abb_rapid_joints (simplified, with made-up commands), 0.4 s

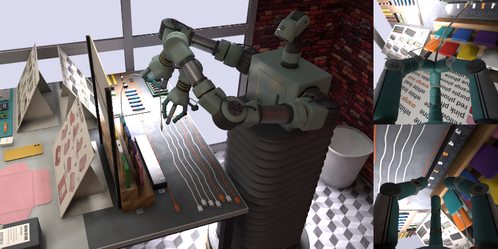R joints 112 47 -107 135 110 -100 132, 433 -213 196, 34 -8 -94, 91 -20 35, 31, tips 0 -23 146, 20 12 146, -20 12 146. L joints 96 -9 -52 69 -135 112 146, 510 -206 398, 12 -56 -82, -23 79 -57, 0, tips 0 7 134, 8 -4 134, -6 -4 134. Torso joints 369. Base. Camera 1031 943 1116, -41 -70 -59, -87 49 3
T_ROB_R: MoveAbsJ [112.1,46.9,-107.0,135.5,110.1,-99.7,131.8], v10, fine, tool0;
T_ROB_R: g_MoveTo 30.5;
T_ROB_R: Set_thumb [0.0,-22.7,146.5];
T_ROB_R: Set_index [20.1,11.8,146.4];
T_ROB_R: Set_middle [-20.5,11.9,146.1];
T_ROB_L: MoveAbsJ [96.3,-8.6,-51.7,68.7,-134.8,112.3,145.8], v10, fine, tool0;
T_ROB_L: g_MoveTo 0.0;
T_ROB_L: Set_thumb [0.0,6.6,134.1];
T_ROB_L: Set_index [7.7,-4.1,134.0];
T_ROB_L: Set_middle [-5.7,-4.3,133.7];
Set_torso [368.5];
Set_base [0.0,0.0,0.0];

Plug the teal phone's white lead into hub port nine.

T_ROB_R: MoveAbsJ [111.2,42.5,-109.6,134.4,100.7,-102.5,141.8], v80, fine, tool0;
T_ROB_R: g_MoveTo 30.6;
T_ROB_R: Set_thumb [0.0,-22.8,146.5];
T_ROB_R: Set_index [20.6,12.3,146.1];
T_ROB_R: Set_middle [-20.8,12.1,146.5];
T_ROB_L: MoveAbsJ [96.4,-8.7,-51.7,68.6,-134.8,112.3,145.8], v10, fine, tool0;
T_ROB_L: Set_thumb [0.0,-0.3,128.8];
T_ROB_L: Set_index [-1.5,0.7,127.8];
T_ROB_L: Set_middle [2.2,0.9,127.6];
Set_base [0.0,0.1,0.0];
